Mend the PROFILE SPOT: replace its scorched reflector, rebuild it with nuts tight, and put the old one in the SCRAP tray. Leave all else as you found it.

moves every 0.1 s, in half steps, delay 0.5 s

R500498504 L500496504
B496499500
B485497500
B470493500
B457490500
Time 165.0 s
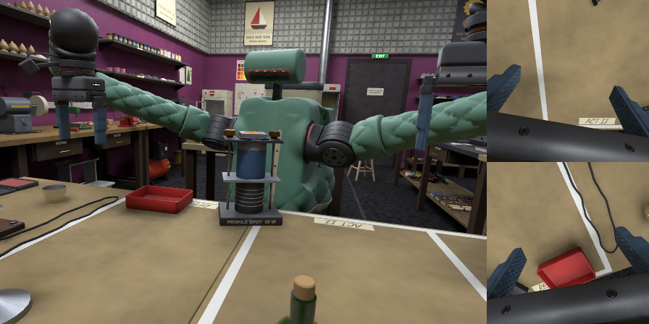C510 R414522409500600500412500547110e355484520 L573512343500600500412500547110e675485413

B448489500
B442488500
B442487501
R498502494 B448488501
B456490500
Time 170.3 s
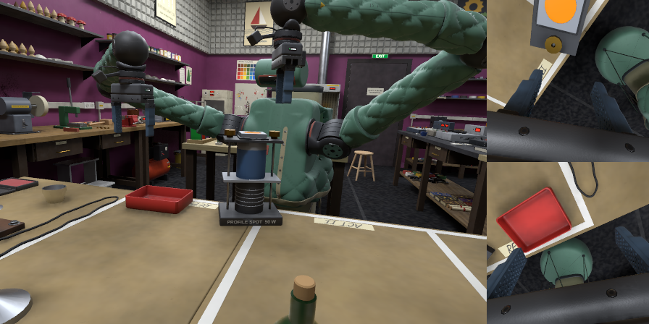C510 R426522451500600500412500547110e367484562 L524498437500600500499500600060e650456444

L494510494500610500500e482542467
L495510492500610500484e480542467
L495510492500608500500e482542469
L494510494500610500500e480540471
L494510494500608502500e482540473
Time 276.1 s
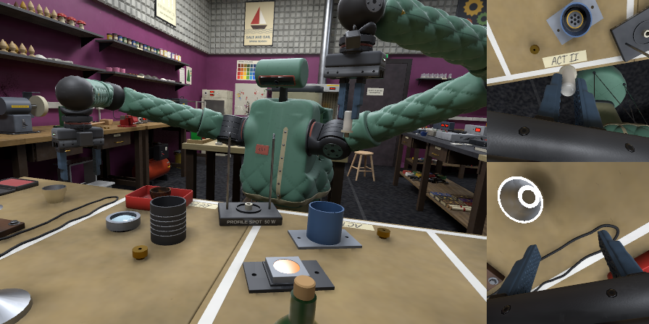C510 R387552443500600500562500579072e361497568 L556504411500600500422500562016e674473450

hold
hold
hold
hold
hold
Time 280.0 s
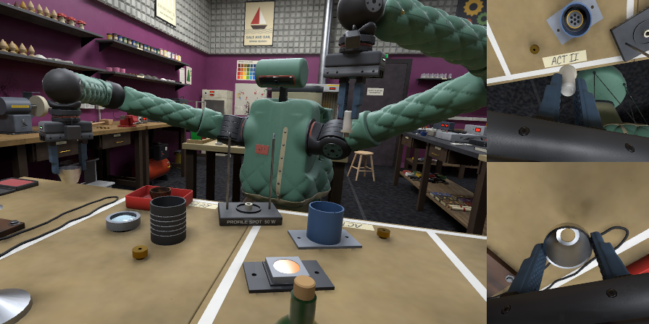C510 R394542441500600500562500579055e363492565 L556504411500600500422500562016e674473450

R589434492e533460454
R593434492e535462452
R593436492e537464450
R593440492e541464449
R595440492e543464449
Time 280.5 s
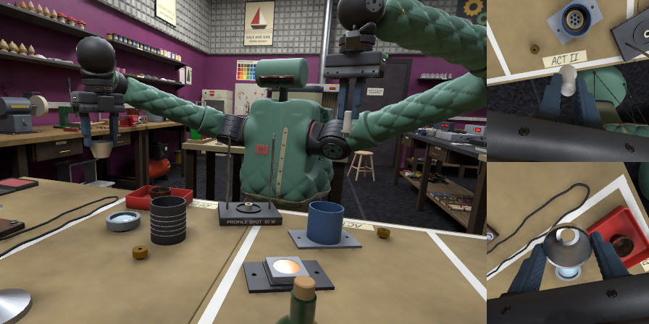C510 R415526438500600500562500579055e370482556 L556504411500600500422500562016e674473450

R599442492e547466447
R597446492e549466447
R599450490
R601454490
R603464491
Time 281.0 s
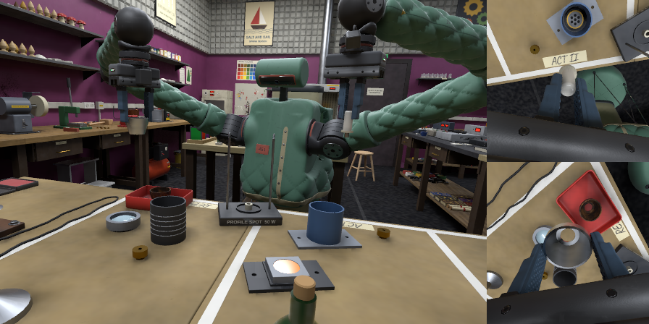C510 R442508435500600500562500579055e380470546 L557505411500600500422500562016e674473450

R607468491e562472442
R607478491e564474444
R609490491e564482440
R603512491e558494440
R597534490
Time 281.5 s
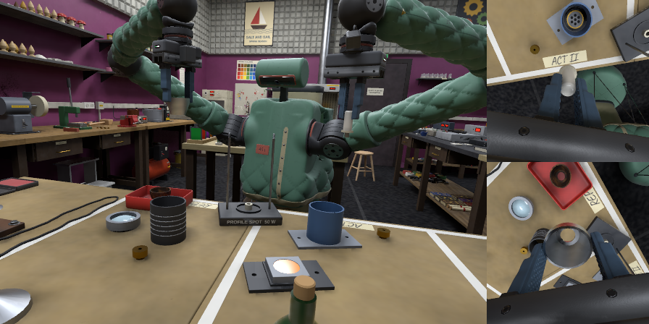C510 R469497432500600500562500579055e393460534 L557505411500600500422500562016e674473450

R583560493
R564578496
R544596497e517536455
R526602500
R512606501
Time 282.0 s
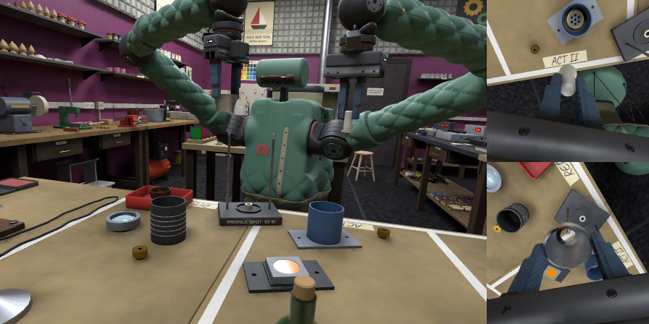C510 R497500429500600500562500579055e408455521 L557505411500600500422500562016e674472450

R504606502
R500602502e494550470
R500598504e498546472
R500576504
R500560504
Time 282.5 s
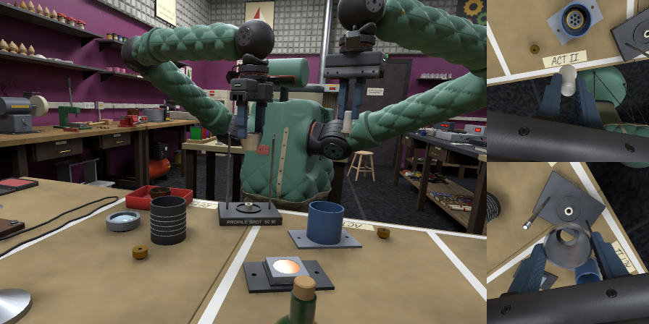C510 R506527428500600500562500579055e411463512 L557504411500600500422500562016e674472450

R500540502
R500526502
R500512502
hold
hold
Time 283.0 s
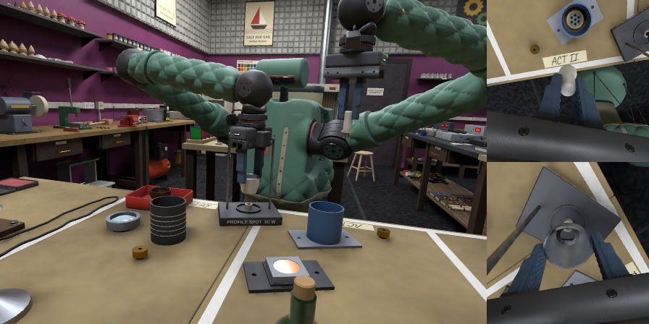C510 R506548428500600500562500579055e409473507 L557505411500600500422500562016e674473450

hold
hold
R498496504
hold
R498496504
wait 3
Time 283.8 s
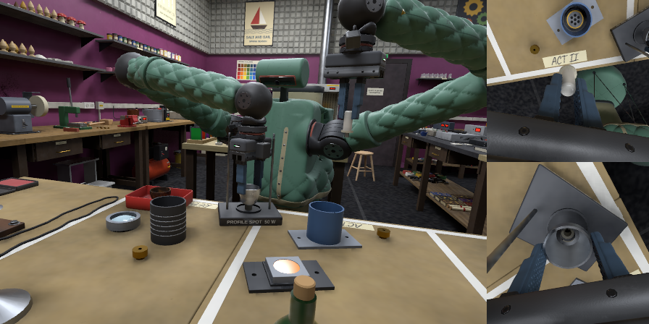C510 R506552428500600500562500579055e409475506 L557505411500600500422500562016e674472450

R498498502
R500498502
R500502502
R500504502
R500508502
R500508502
R500508504
R500508504
R500508502
R500508502
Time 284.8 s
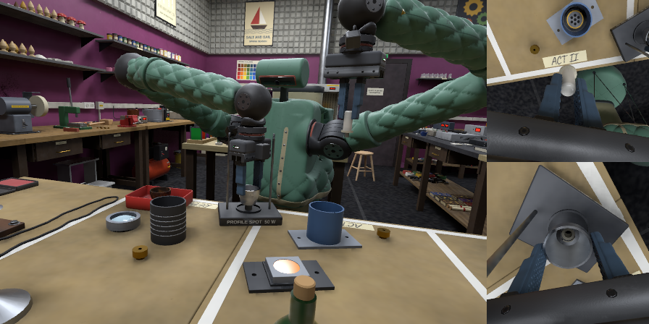C510 R506553428500600500562500579055e409476506 L557505411500600500422500562016e674472450

R500506502
hold
R500496502
hold
hold
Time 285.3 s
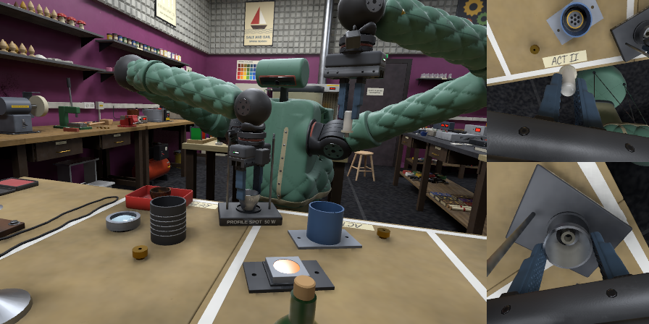C510 R506556428500600500562500579055e409477505 L557504411500600500422500562016e674472450

hold
hold
hold
R498498504500500500517
hold
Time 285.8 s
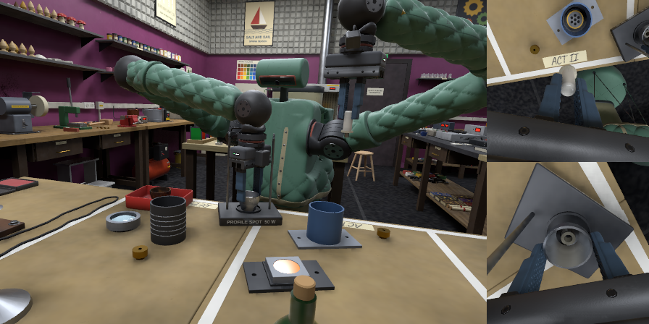C510 R506557427500600500562500579055e409477505 L557505411500600500422500562016e674473450

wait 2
R500488502
R500468502
R500442502
R500414504
R500394504e513462513
